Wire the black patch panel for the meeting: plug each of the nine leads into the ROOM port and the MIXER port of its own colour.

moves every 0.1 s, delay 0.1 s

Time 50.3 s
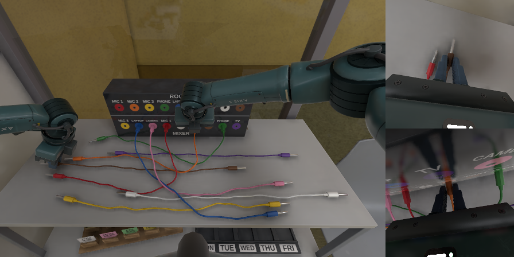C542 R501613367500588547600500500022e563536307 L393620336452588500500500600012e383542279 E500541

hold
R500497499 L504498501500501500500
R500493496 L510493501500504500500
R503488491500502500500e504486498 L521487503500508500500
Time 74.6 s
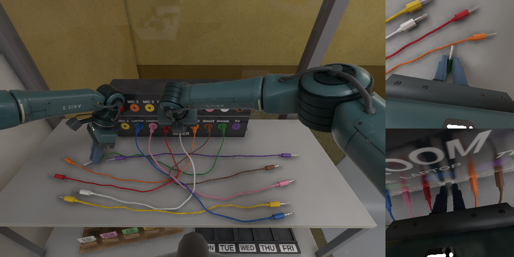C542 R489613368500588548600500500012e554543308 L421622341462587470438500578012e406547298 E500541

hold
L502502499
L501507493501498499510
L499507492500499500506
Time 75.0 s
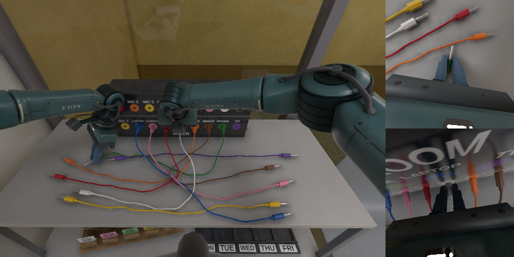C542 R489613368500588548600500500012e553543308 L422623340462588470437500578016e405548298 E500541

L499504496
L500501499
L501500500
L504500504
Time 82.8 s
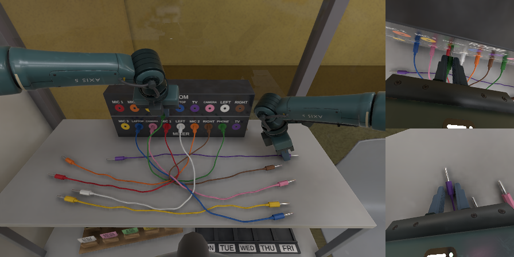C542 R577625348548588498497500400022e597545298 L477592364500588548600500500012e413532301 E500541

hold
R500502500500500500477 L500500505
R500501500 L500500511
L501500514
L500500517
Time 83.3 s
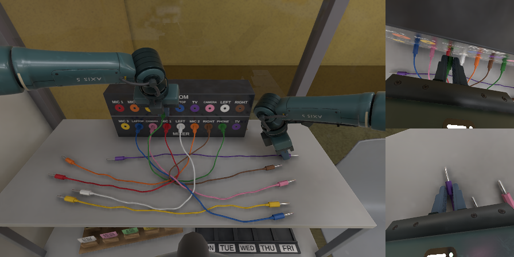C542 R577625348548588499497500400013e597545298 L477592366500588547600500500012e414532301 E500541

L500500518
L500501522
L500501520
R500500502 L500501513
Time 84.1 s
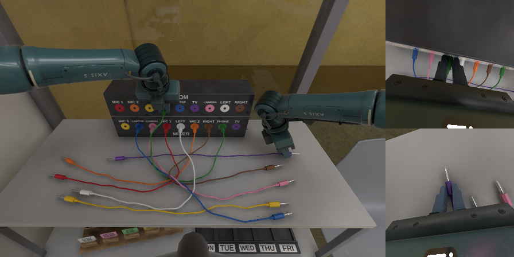C542 R578622348548588499497500400012e598544297 L477592370499588547600500500012e416532302 E500541

hold
hold
L500500500
L500500499
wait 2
L500500498500500500510
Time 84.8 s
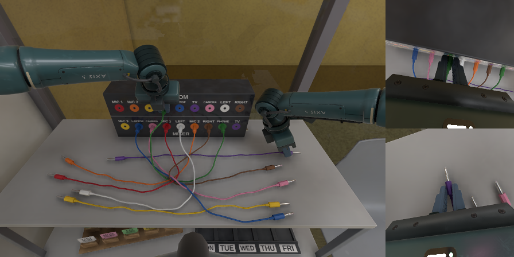C542 R578622348548588498497500400012e598544297 L477592370500588548600500500012e416532302 E500541

hold
L500500499
hold
R499498500500498500500 L500497499
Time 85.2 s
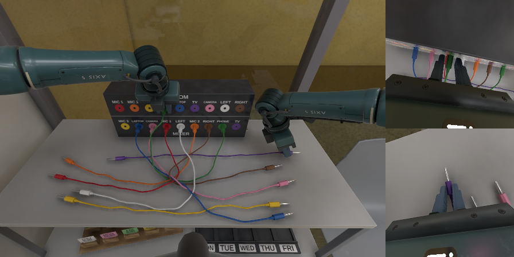C542 R577622348548588498497500400012e598544297 L477592369500588548600500500022e416532302 E500541

R497495500500496500500 L500493496
R495490501500492500500 L499487492500498500500e498489497
R492485501500488500500 L496483487500494500500
R490482501500485500500 L493482483500490500500
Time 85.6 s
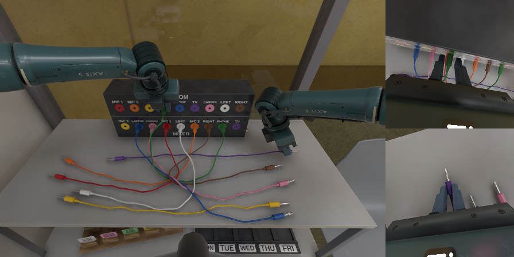C542 R576619348548588503506500400012e599541296 L477588367499588548600500502022e414528300 E500541

R487481501500484500500 L489486481500485500500
R484484502500483500500 L486491481500482500500
R481486502500483500500 L484495483500481500500
R479489501500483500500 L482501487499481500500
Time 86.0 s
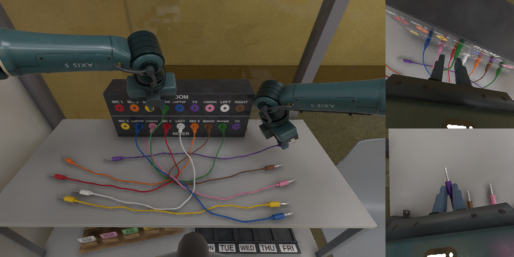C542 R571612349546588513527500404012e599537296 L473583360490588547598500521022e413525299 E500541

R478490501500483500500 L480507491499481500500
R477491501500483500500 L479512493500481500500
R477491501500484500500 L478514494500481501500
R477491501500483500500 L478515494500481501500
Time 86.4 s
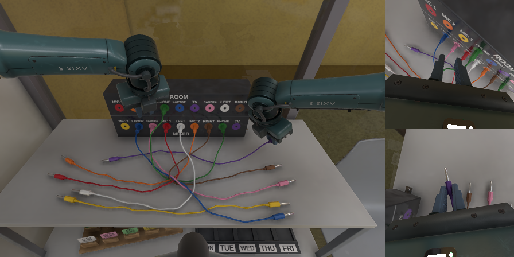C542 R560607349541588526553500415012e598534296 L463586355476588541586500551022e411526298 E500541

R477491501500483500500 L479515494500481500500
R477493500499483500500 L479515494500481500500
R478495500499483500500 L479515494500481500500
R479499501500483500500e495496502 L480515494500481500500
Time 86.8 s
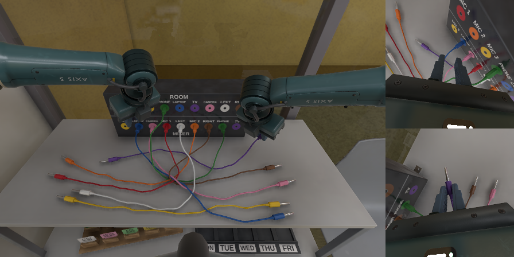C542 R552604350534588534570500429012e596532297 L455592353466588534571500570022e410528298 E500541

R481505501500483500500e496498502 L480515493500481500500
R483510501500483500500 L479515493500481500500
R485513501500483500500 L479515493500481500500
R488512503500483500500 L481515493500481500500
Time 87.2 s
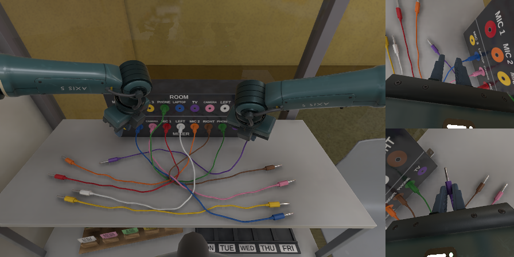C542 R543605350525588541586500449012e595532298 L446599350458588523548500588022e408532298 E500541

R492510506500483500500 L481515493500481500500
R495508509500483500500 L482516494500481500500
R497508510500483500500 L484518494500481500500
R498507510500484500500 L487520494499481500500
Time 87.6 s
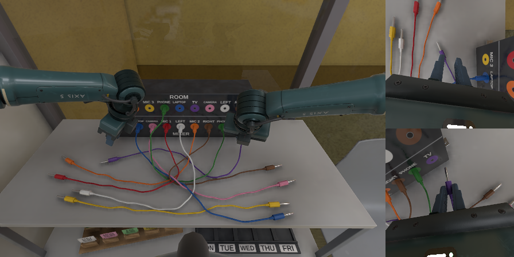C542 R539610352514588546596500472012e596534297 L438605347453588511522500598022e406536298 E500541

R499507510500484500500 L489520495500482500500
R499505508500486501500 L492517496500485501500e505506503
R498504506500490501500 L495513497500488500500e503506502
R499502503500495500500 L498506499500493500500e503504502
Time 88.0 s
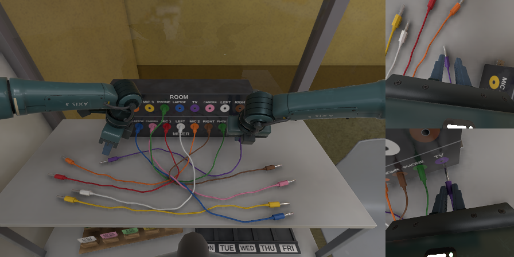C542 R539612356502588548600500495012e599536296 L433613344452588498495500600022e407540299 E500541

hold
hold
R500500500500500500500
L500500500
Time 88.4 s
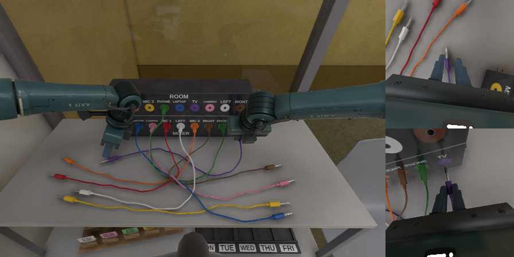C542 R538613357500588548600500500012e599536296 L433615344452588494489500599022e408541299 E500541

R500500502
R500499504
R500499505
R500499505
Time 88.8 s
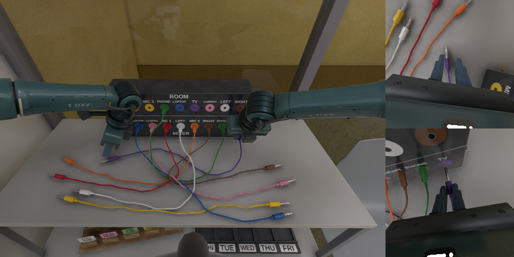C542 R538612358500588548600500500012e599536296 L433615344452588495489500599022e407541299 E500541

R500500505
R500500505
R500500505
R500500505
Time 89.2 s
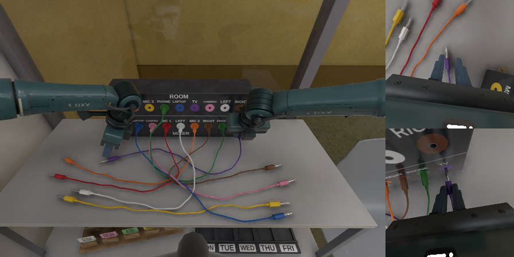C542 R538612360500588548600500500012e598536296 L433615344452588495489500599022e408541299 E500541

R500501505
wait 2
R500500500
hold
R500500501
R500500505
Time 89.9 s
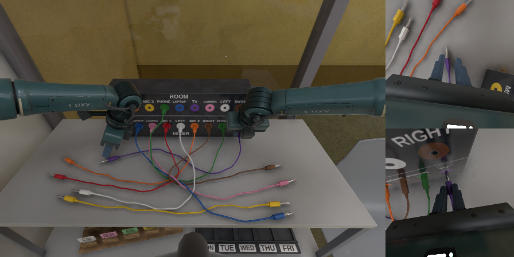C542 R538613362500588548600500500012e597537297 L433615344452588495489500599022e407541299 E500541

R500500510
R500499514
R500499518
R500499519
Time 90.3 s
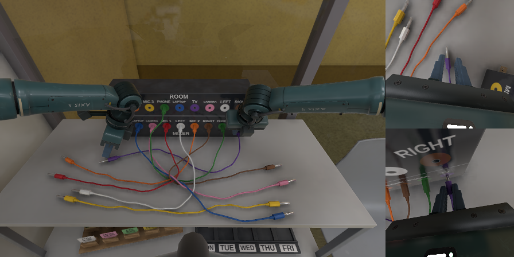C542 R538613365500588547600500500012e596537298 L433615344452588495489500599022e407541299 E500541

R500500522
R500500519
R500499513
R500499507e500498500
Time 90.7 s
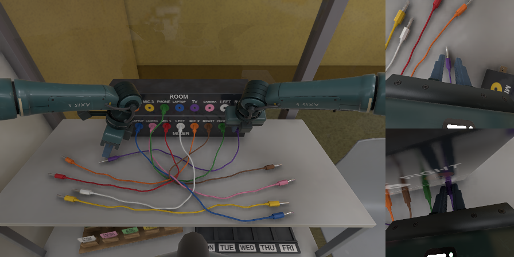C541 R538613368500589546600500500012e594538300 L433614345452588495489500599022e407541300 E500541

R500500501e503496498
R500499500
hold
hold
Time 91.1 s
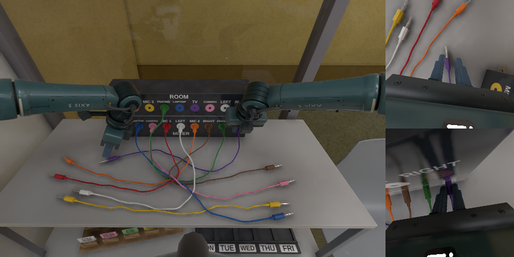C542 R538613367500588547600500500012e595537298 L433615344452588495489500599022e407541299 E500541

R499499501501500500510 L500501500500497500500
R499498500 L501502500500494500500
R500494498 L502504500500490500500
R501490494 L503505500500487500500
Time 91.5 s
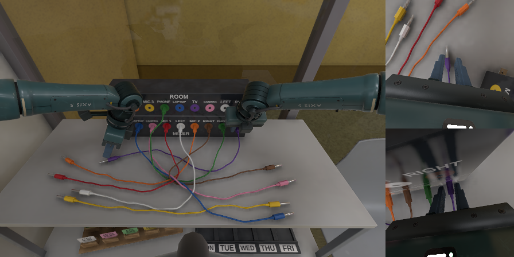C542 R538612367500588548600500500022e594537299 L433615344453588492483500599022e408541299 E500541

R502485487500503500500 L504505500500485500500
R503481480500508500500 L504505501500486500500
R505482474500513500500 L503504501500489500500
R507487470500516500500 L501503500500492500500
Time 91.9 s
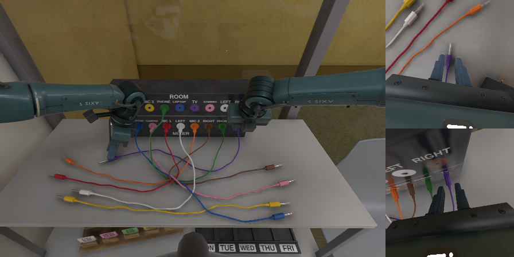C542 R540604359505588548599500489022e598532296 L434618344456588481462500593022e412545302 E500541

R508494467500518500500
R509498466500519500500
R509502465500519500500
R509503465500519500500
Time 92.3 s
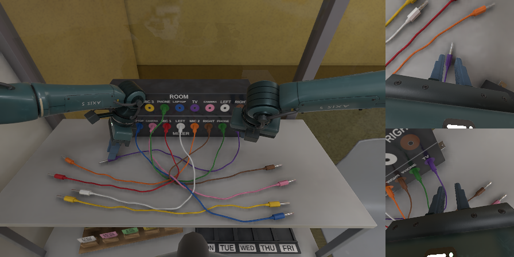C542 R543603347516588545594500466022e600530294 L435618344456588480459501591022e413545302 E500541

R508504465500519500500e499497500
R508504464500519500500
R509503464500519500500
R509503464499519500500
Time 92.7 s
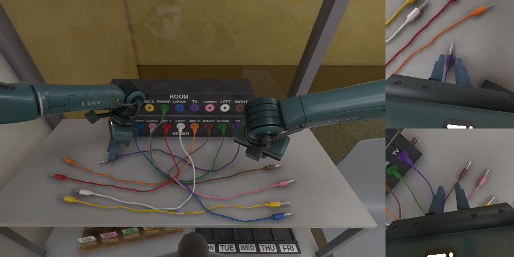C542 R546604331528588540581501442022e600529294 L435618344456588480459500591022e413545302 E500541

R508503464499519500500
R508503464500519500500
R508504464500519500500
R508505465500519500500
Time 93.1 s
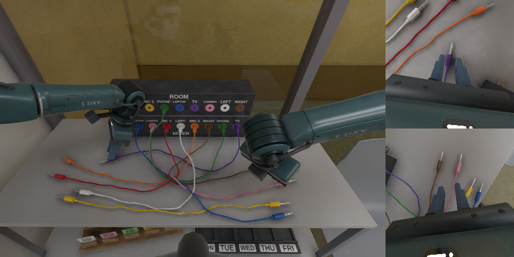C542 R550605316538588530562501421022e600531294 L435618344456588480459500591022e413545302 E500541

R506509470500519500500
R505513474500519500500
R505517478499519500500e494510505
R504519482500518500500e497513504
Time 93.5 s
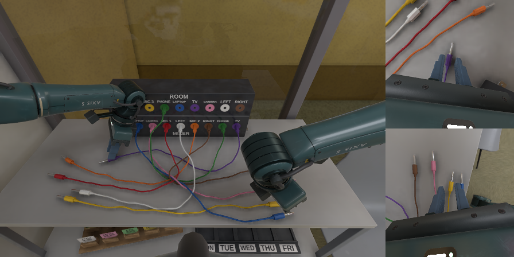C542 R553610303544588518537500407022e599535295 L435618344456588480459500591022e413545302 E500541

R503516487500514500500e497512503
R502511492500509500500
R501505496
hold
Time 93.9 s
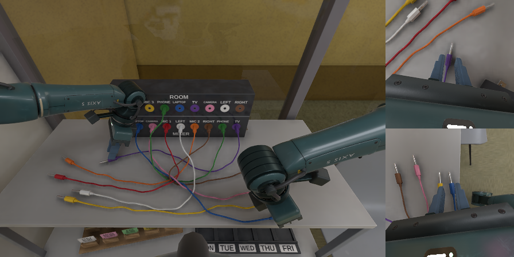C542 R554616298547588510520500402022e598539297 L435618344456588480459500591022e413545302 E500541

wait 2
L500501500
L500504500
L500506500
L500506500
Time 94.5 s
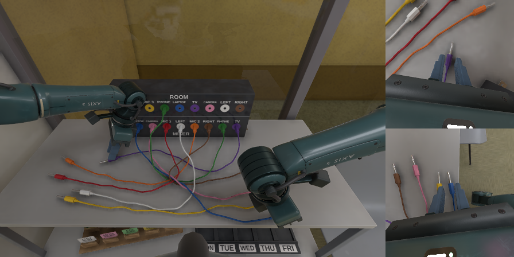C542 R554616298547588510520500402022e598540297 L435619344456588480459500591022e413546302 E500541

L500506500
L500506500
L500506500
L500506500
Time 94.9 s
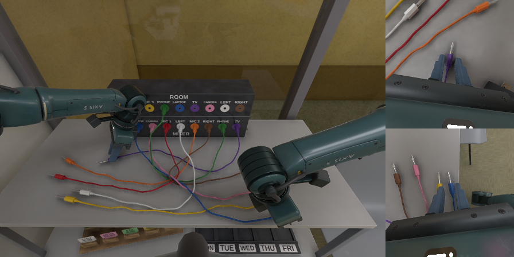C542 R554616298547588510520500402022e598540297 L435622344456588480459500591022e413547302 E500541

L500506500
L500506500
L500506500
L500500500
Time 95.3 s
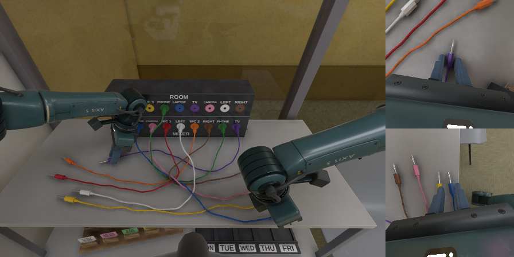C542 R554616298547588510520500402022e598540297 L434624345456588480459500591022e414548302 E500541

hold
hold
hold
hold
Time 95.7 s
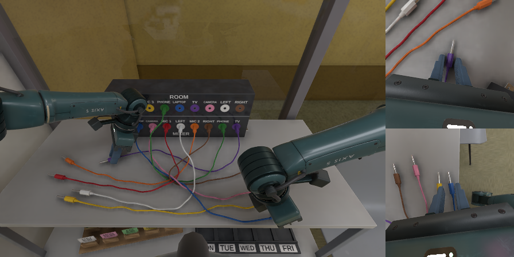C542 R554616298547588510520500402022e598540297 L435624345456588480459500591022e414548302 E500541

hold
L500500500500500500478
hold
hold
hold
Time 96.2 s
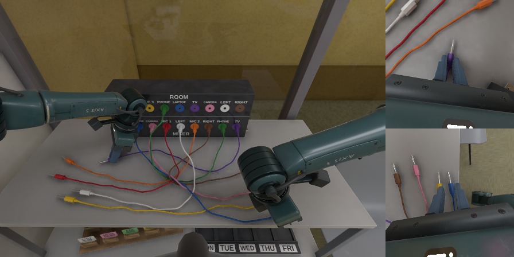C542 R554616298547588510520500402022e598540297 L435624344456588480459500591012e414548302 E500541

L500499500
L500494500
L500488500
L500490500
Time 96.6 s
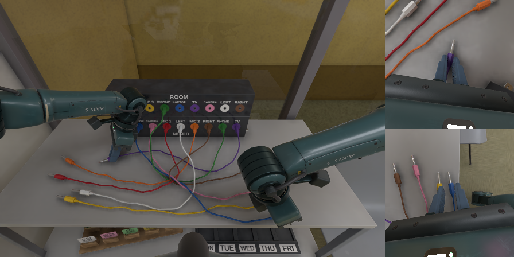C542 R554616298547588510520500402022e598540297 L435622344456588480459500591012e414548302 E500541

hold
hold
L501495498500503500500
L502488494501506500500
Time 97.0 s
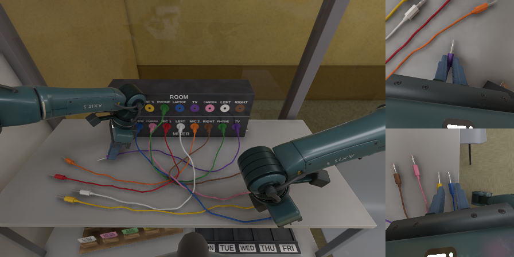C542 R554616298547588510520500402022e598540297 L435620344456588480459500591012e413547302 E500541

R500501500 L503479490501511500500
L505473487500515500500
R500501500 L507471486499517500500
R500501500 L509471485499518500500
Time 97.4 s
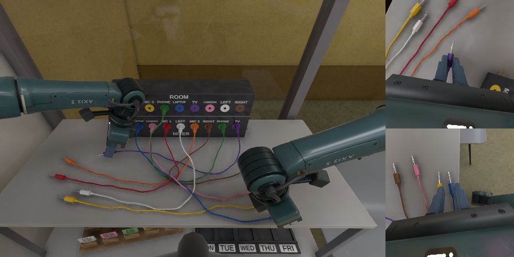C542 R554616298547588510520500402022e598540297 L436611340453588489477499597012e409541300 E500541

L513471484499518500500
R500501500 L515472484500518500500
L519475486500518500500
R500501500 L522477488500518500500
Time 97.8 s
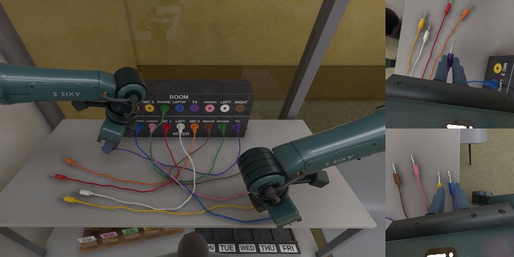C542 R554617298547588510520500402022e598540297 L442599333452588502504499600012e405533297 E500541

R500501500 L527480491499518500500
R500502500 L530482493499518500500e517480504
L532483496500518500500e522475504
L533484498500518500500e521480504
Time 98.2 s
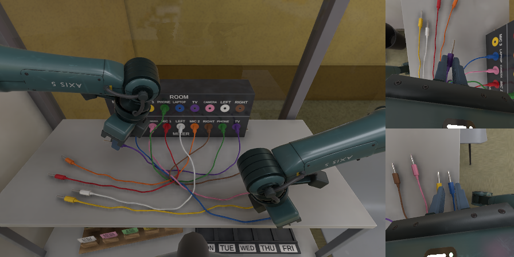C542 R554617298547588510520500402022e598540297 L454590330454588515530500595012e409527298 E500541

R500501500 L534486501500518500500
L534488503500518500500
R500501500 L535493505500518500500
R500501500 L537497507500518499500
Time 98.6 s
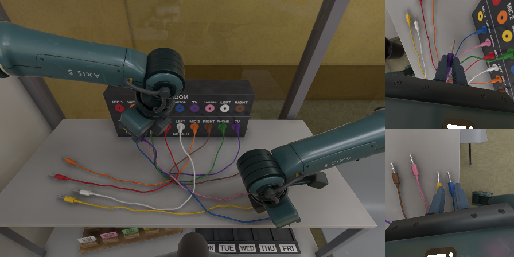C542 R554618298547588510520500402022e598541297 L470584331460588528557500582012e421520300 E500541

L537501510500518499500
R500501500 L535502513500519500500
R500501500 L533503517500519500500
R500501500 L531503520500518499500
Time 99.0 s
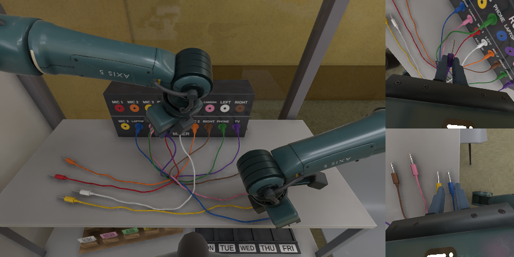C542 R554618298547588510520500402022e598541297 L484585335468588536575501566012e428521303 E500541

R500501500 L528504523500518499500
R500501500 L525505524500518500500
R500501500 L522505524501518500500
R500501500 L519505524501518499500
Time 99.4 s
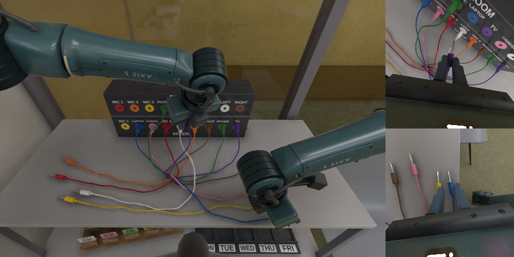C542 R554618298547588510520500402022e598541297 L495587345479588543590501544012e435523305 E500541

R500501500 L514506522500519499500
R500501500 L510508519500519500500
R500501500 L506509517500518500500
R500501500 L503509515500516500500
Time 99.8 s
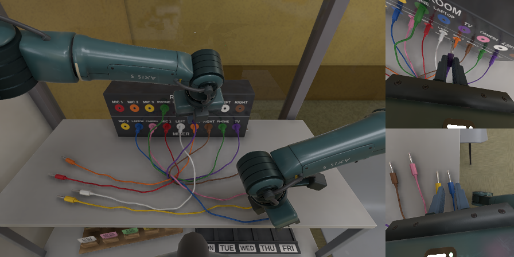C542 R554619298547588510520500402022e598541297 L501590354491588547598500517012e436527306 E500541

L501507511500513500500
L501506507500509500500
hold
L500500501501501499500
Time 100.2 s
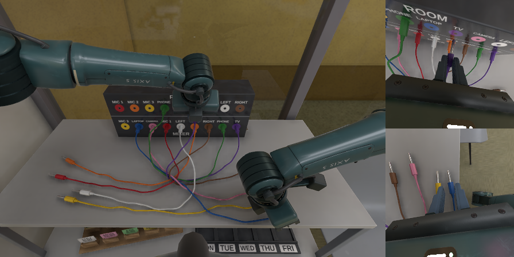C542 R554619298547588510520500402022e598542297 L502593358499588548600500500012e433530306 E500541

hold
L500500500500500500500
R500501500 L500500500
hold
